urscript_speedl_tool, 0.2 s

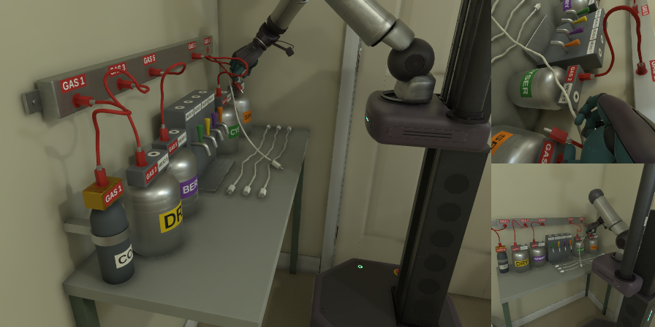R -24 274 1343, -40 84 37, -57 9 -82, 18, tips 17 24 106, 17 70 107, 6 44 74, -10 40 66, -22 39 60. Base. Camera 508, 0 41 91, 100 0 0

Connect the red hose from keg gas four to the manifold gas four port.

speedl(in_tool([0.013, -0.002, 0.001, -0.02, -0.12, 0.02]), a=5)
rq_move(207)
set_thumb([0.000, 0.000, 0.000])
set_index([0.000, 0.000, 0.000])
set_middle([0.000, 0.000, 0.000])
set_ring([0.000, 0.000, 0.000])
set_little([0.000, 0.000, 0.000])
set_base([0.000, 0.000, 0.00])
